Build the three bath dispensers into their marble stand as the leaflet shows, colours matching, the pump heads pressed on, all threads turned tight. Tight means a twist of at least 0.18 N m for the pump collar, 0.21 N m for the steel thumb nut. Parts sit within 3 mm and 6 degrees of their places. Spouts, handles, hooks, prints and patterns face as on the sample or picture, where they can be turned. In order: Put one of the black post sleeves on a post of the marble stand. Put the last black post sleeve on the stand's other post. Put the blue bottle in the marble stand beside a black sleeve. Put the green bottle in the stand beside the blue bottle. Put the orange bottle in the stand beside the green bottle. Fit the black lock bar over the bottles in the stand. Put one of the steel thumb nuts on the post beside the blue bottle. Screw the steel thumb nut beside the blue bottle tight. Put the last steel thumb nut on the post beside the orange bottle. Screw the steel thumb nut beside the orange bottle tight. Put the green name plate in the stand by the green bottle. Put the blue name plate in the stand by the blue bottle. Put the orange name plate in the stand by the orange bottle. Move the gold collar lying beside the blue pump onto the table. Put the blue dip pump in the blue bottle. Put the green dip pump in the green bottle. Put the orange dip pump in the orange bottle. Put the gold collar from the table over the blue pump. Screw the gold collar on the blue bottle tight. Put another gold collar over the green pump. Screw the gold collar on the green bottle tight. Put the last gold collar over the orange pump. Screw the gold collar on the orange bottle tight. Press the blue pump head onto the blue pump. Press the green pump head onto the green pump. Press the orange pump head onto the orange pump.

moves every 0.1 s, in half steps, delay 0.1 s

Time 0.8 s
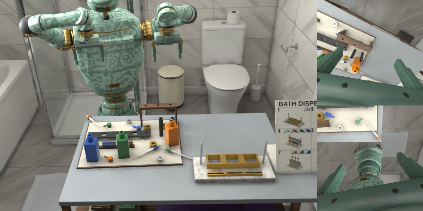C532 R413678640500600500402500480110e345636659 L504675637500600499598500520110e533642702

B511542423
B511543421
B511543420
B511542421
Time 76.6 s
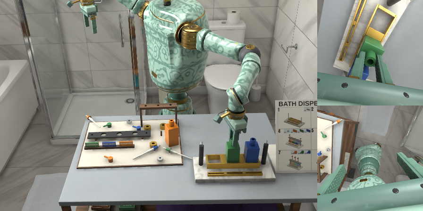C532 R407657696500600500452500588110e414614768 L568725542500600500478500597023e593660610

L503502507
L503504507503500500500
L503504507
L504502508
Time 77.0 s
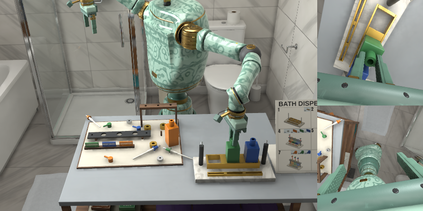C532 R407657696500600500453500588110e414614768 L568725543499600499478501598023e594661611

L506502509
L509504509
hold
L507502510
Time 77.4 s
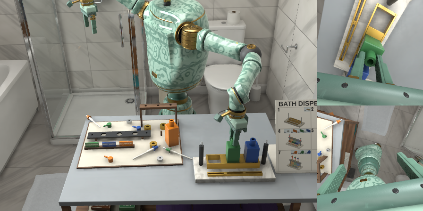C532 R407657696501600500453500588110e414614768 L569725543499600498478502598023e595661612

L505502506
L503504502506500499500
L502504501506502499500
hold
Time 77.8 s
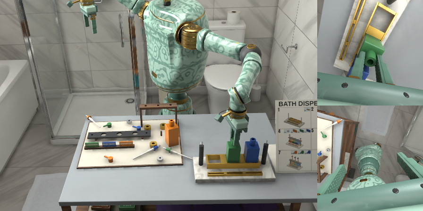C532 R407657696500600500452500588110e414614768 L569725543499600499479501598023e594661612

L502506504503502500500
L502504504
L504504505
hold
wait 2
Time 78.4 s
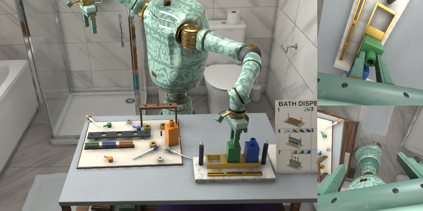C532 R407657696501600500452500588110e414614768 L569725543499600499479501598023e594660611

L502506504
L502510504
L502516504
L502520504
L502500501502500501500
L503500502503500500500
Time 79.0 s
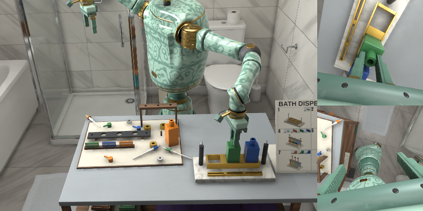C532 R407657697501600500452501588110e414614768 L569725543500600498480502598023e594660611

hold
hold
hold
hold
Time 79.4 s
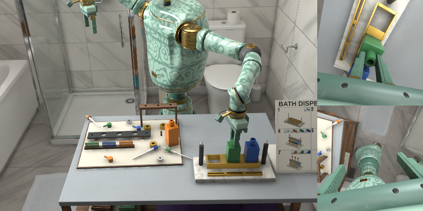C532 R407657696501600500452500588110e414614768 L569725543499600498479501598023e594660611

L500500500500500500500
hold
hold
hold
hold
